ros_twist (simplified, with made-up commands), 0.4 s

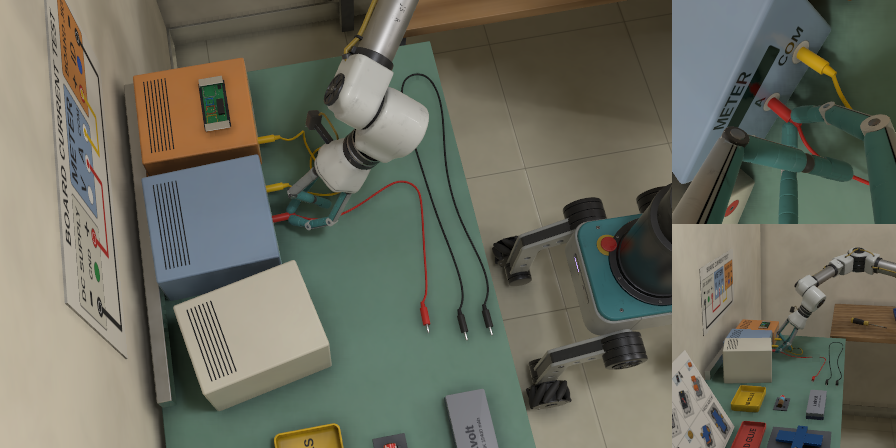R 744 -46 47, 58 3 -82, -81 -5 -58, 39, tips 0 53 155, 7 10 200, -8 11 201. Camera 719 504 1351, -4 -37 -93, -99 15 -2

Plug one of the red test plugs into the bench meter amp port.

twist: {linear: {x: 0.008, y: 0.000, z: 0.005}, angular: {x: 0.00, y: 0.00, z: 0.00}}
gripper: {position: 0.026}
thumb: {thumb_x: 0.000, thumb_y: 0.000, thumb_z: 0.000}
index: {index_x: 0.000, index_y: 0.000, index_z: 0.000}
middle: {middle_x: 0.000, middle_y: 0.000, middle_z: 0.000}
